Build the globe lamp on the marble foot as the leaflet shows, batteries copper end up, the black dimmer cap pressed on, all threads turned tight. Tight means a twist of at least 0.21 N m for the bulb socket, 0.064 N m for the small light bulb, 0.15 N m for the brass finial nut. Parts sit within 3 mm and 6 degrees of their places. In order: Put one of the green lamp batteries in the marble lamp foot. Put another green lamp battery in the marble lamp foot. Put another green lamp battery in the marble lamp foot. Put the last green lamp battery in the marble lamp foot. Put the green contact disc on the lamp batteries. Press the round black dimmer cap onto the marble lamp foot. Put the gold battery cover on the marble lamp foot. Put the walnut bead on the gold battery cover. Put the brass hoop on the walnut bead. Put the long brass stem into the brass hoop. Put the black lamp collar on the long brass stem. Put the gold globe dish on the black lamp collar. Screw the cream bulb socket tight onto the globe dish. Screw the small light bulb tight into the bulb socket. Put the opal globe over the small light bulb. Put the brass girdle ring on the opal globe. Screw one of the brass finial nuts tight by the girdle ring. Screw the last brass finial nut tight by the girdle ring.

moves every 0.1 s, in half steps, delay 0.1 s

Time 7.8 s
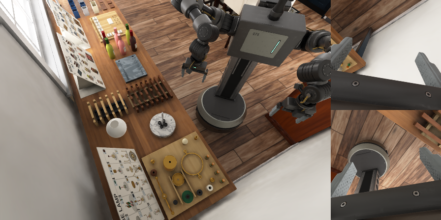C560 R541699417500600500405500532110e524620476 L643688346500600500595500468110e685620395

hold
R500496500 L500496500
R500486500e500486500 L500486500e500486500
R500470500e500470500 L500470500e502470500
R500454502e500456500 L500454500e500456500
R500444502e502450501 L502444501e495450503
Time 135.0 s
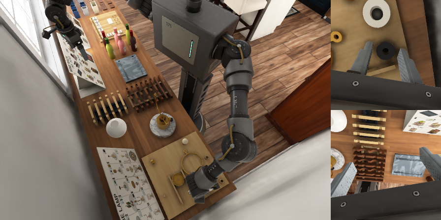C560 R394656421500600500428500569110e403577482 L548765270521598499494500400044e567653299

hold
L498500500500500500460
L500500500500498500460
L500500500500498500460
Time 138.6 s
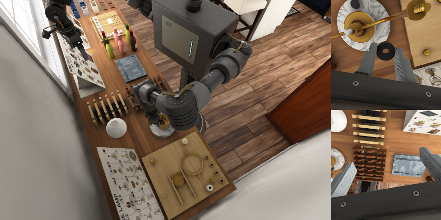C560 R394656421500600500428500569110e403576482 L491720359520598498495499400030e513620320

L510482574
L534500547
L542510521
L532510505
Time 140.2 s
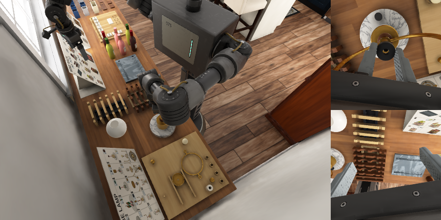C560 R394656422500600500428500569110e402576482 L497720372521598501495503400030e507622325

L500512498502500501500
L500510498
L500510498
L500512500
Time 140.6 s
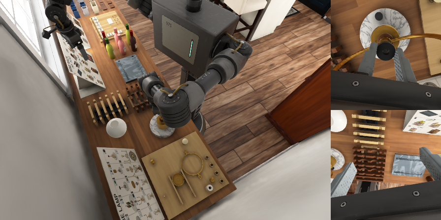C560 R394656421500600500428500569110e402576482 L497722372521598503495504400030e508625324

L500512500
L500512500
L500510500498500500500
L500512500496500501500
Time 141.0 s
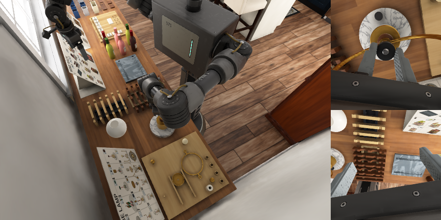C560 R394656421500600500428500569110e402576482 L497725372521598503495504400030e508627324

L500512500494500501500
L500512502494500499500
L500510502
L500508502
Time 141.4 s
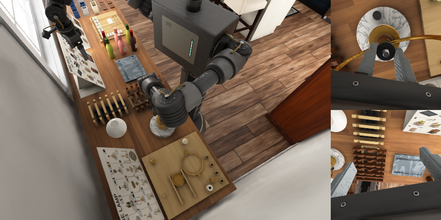C560 R394656421500600500428500569110e403576482 L497727372521598499495500400030e506628326

L500504500
hold
hold
hold
L500502500500500500512
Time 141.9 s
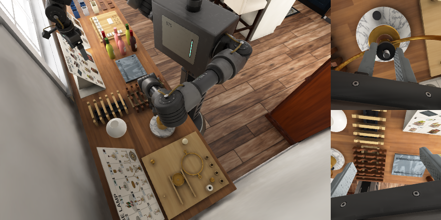C560 R394656421500600500428500569110e403576482 L497728372521598499495500400030e505629326

hold
hold
hold
L496496499
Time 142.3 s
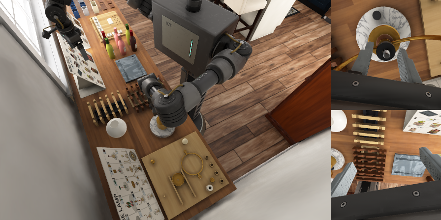C560 R394656421500600500428500569110e402576482 L497728372521598499495500400042e505629326

L486490501
L466480496500500500539
L444468489e489462513
L450468463500496500500
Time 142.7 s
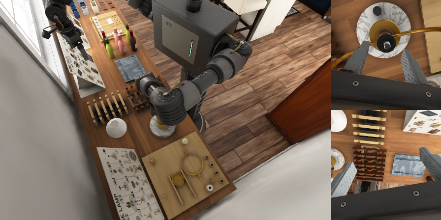C560 R394656421500600500428500569110e402576482 L492725372521598499495500400063e504628327

L483480428500494500500
L517496401500492500500
L539506390500490502500
L548512392500490500500
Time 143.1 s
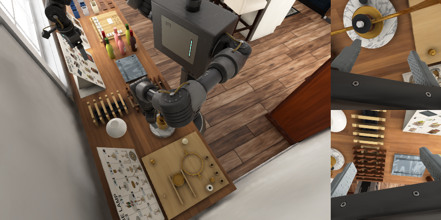C560 R393656422500600500428500569110e403577482 L489722358521598500499500400081e510622322

L549516396500492500500e576500447
L545520398498492500500e570502456
L543526399498492500500e570506458
L543532399500490500500
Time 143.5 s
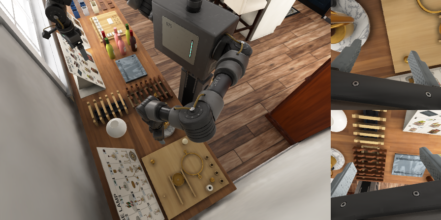C560 R394656421500600500428500569110e403577482 L499725336521598501505500400081e525622311

L545540398500490500500
L544546401500492500500
L540550404498492500500
L541554406498492500500e549546482
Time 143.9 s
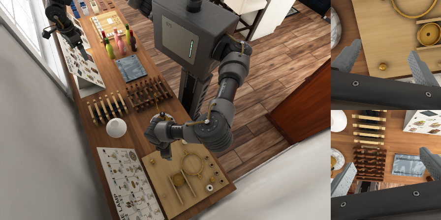C560 R394656421500600500428500569110e403577482 L507734316521598503511501401081e538627304

L537554409498492500500e544552485
L538556412498492500500e543558490
L538556412498492500500
L535552424500492500500
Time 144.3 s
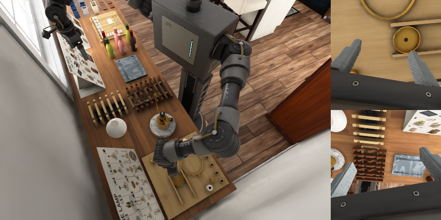C560 R394656422500600500428500569110e403577482 L515745298521598504517500401081e546637301

L525548440500494500500
L516540463498496500500
L506530484
L501518496
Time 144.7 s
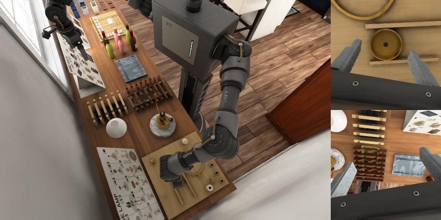C560 R394656421500600500428500569110e403577482 L519754287521598504521500402081e548645301

hold
L500502500
hold
hold
L498510500
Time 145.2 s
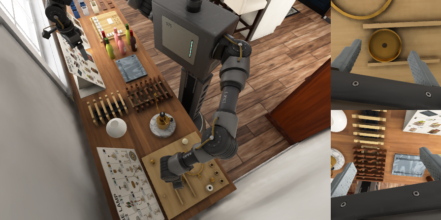C560 R394656421500600500428500569110e403577482 L520756287520598504521500402081e548647302

L500522500
L500536500
L500544500
L500538500
